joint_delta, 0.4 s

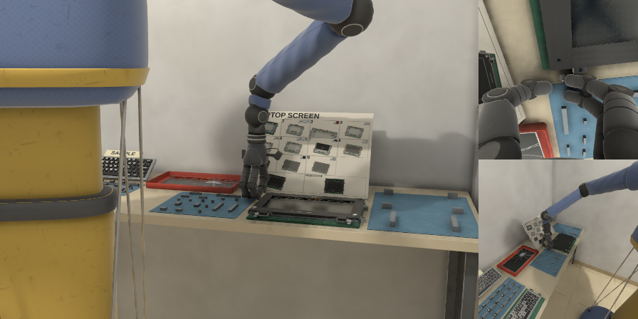R joints 58 63 -89 91 -62 -14 -33, 646 -539 -3, 0 0 -100, -84 55 0, 19, tips 0 -22 158, 15 20 160, -15 20 160. Torso joints 917. Base. Camera -1107 -268 442, 98 -12 -18, -12 -99 0

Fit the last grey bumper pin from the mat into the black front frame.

R516495485488502509497499t500500500i500500500m500500500 T499 B500500500
